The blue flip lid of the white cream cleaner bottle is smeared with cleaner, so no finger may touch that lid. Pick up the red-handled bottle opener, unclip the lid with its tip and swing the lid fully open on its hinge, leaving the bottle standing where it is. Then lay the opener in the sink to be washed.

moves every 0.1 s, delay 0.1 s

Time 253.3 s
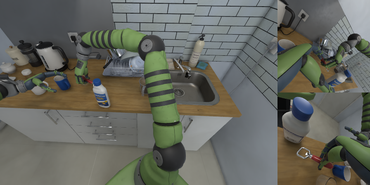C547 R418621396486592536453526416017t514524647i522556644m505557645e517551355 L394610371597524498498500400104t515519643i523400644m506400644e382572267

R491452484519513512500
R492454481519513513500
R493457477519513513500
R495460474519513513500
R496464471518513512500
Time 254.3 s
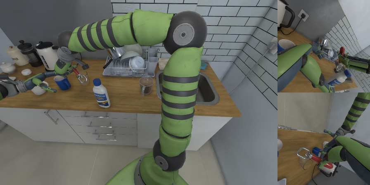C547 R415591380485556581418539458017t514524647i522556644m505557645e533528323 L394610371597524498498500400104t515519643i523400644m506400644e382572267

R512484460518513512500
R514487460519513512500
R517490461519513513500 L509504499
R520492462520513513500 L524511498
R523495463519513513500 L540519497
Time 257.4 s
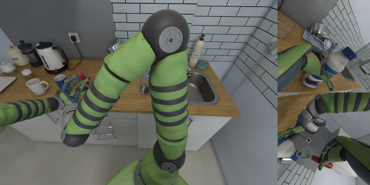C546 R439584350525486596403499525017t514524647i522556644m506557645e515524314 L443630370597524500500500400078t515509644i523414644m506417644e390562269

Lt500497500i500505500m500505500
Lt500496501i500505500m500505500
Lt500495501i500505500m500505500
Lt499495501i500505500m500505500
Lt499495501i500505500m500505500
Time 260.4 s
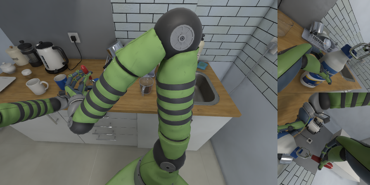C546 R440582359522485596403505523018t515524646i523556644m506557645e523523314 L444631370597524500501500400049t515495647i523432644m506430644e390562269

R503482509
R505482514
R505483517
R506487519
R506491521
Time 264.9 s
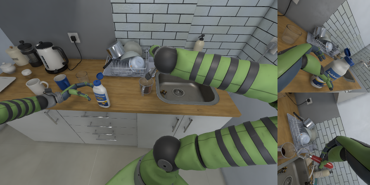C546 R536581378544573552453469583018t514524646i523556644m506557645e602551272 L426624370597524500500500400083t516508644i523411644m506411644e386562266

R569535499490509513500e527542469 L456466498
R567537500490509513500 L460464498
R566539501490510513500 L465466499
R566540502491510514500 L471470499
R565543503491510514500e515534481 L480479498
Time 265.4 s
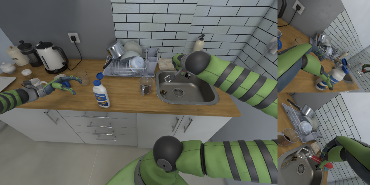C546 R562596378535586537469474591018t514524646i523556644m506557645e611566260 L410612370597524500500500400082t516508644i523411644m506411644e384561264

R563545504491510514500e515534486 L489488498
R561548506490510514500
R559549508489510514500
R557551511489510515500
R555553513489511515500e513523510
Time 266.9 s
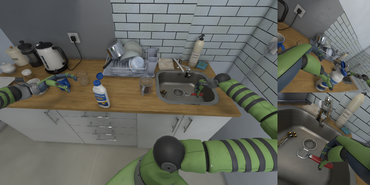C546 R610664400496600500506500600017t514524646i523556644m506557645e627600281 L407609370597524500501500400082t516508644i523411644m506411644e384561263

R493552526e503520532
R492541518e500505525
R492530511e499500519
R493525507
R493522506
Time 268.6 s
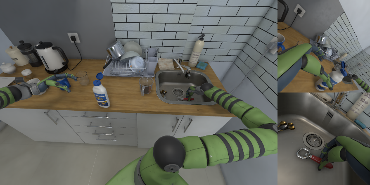C546 R605687410497600501506500600021t515522647i523557644m506559645e628608293 L407609369597524500500500400082t516508644i523411644m506411644e384561263

Rt500498500i500502500m500502500
Rt500495499i500506499m500507499
Rt500489499i500510499m500510499
Rt500492500i500509500
Rt500495500
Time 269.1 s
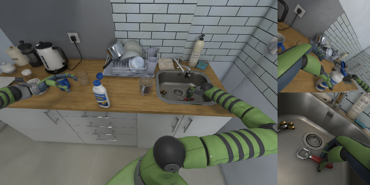C546 R605687410497600501506500600037t515515646i522566643m506568644e628608293 L407609369597524500500500400082t516508644i523411644m506411644e384561263

R501497499
R504485495
R507471491
R510458485m500499500
R511450481e497473475
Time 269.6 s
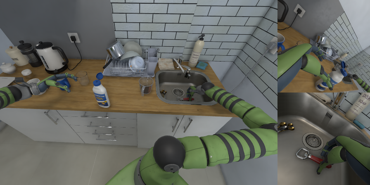C546 R607682408497600501506500600042t515512646i523569644m506570644e627603290 L407609369597524500500500400082t516508644i523411644m506411644e384561263

R509445475
R506441470
R500439466
R494438465e489467462
R488438465e488471464
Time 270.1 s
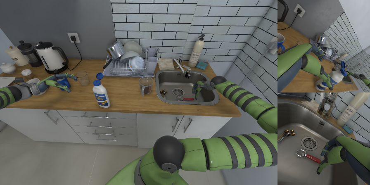C546 R609661399497600501506499600042t515512647i523569644m506569644e625590277 L407609369597524500500500400082t516508644i523411644m506411644e384561263

R483440467e487473466
R480446470502498498500e486474469
R480454475503496495500e488479472
R485468483503496495500
hold
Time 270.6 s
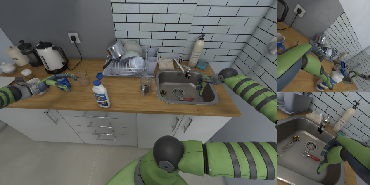C546 R603640387500600503504497600042t515512647i523569644m506569644e620581265 L407609370597524500500500400082t516508644i523411644m506411644e384561263

hold
hold
hold
hold
hold
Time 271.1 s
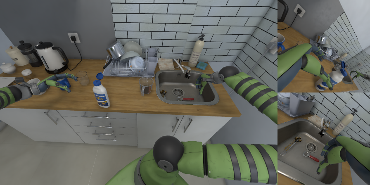C546 R602637386502600504502496600042t515512647i523569644m506569644e619581265 L407609370597524500500500400082t516508644i523411644m506411644e384561263

hold
hold
hold
hold
hold
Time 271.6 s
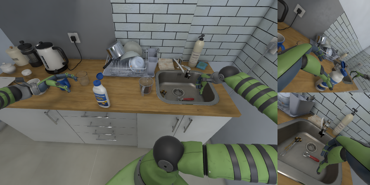C546 R602637386502600504502496600042t515512647i523569644m506569644e619581265 L407609370597524500500500400082t516508644i523411644m506411644e384561263

done
